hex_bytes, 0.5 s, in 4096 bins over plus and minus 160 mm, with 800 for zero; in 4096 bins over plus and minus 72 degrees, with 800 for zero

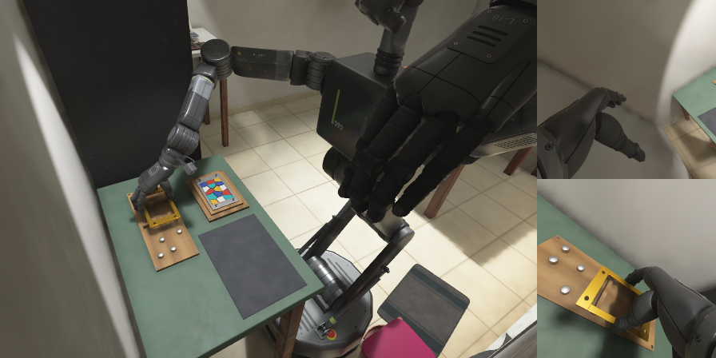R -293 712 691, -1 100 -1, -86 -1 -51, 86, tips 15 -4 125, 24 97 126, 6 97 125, -10 42 57, -22 41 51. L 132 179 230, 0 100 0, 86 0 52, 96, tips 15 12 123, 21 -106 124, 4 -106 125, -13 -107 122, -28 -104 102. Base. Camera 756, 4 65 76, 100 -6 0

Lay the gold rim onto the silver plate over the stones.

7F430C7888008008004318008008008008008008008008007F58137F28008008008028067FD800800800000800800800800800800800800800800800800800800800800800800
